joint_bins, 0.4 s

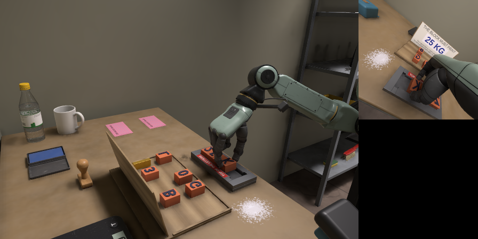R joints 11 -8 124 20 -85 -30, 484 11 51, 0 1 -100, 92 40 1, 25, tips 19 24 149, 21 82 150, 8 54 75, -14 51 67. Torso joints 757. Camera 700 665 464, -10 -92 -39, -99 10 1

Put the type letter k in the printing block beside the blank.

129 128 126 129 129 127 22 128 128 128 128 128 128 128 128 128 128 128 128 128
